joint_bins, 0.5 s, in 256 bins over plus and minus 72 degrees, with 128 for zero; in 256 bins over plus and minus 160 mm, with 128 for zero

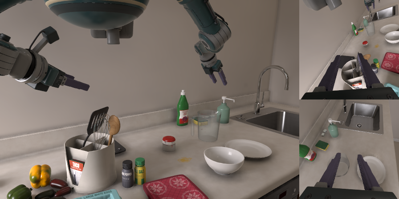R joints 35 33 -35 67 7 -57 -116, 510 -372 316, 60 -38 -71, -59 -80 -7, 45. L joints -56 21 -86 83 -126 -96 -90, -56 48 382, 93 -13 -34, -25 -90 -34, 47. Torso joints 961. Camera -609 -277 470, 95 21 -22, 22 -98 0

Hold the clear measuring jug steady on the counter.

127 127 131 129 127 127 126 143 128 128 128 128 128 128 128 150 107
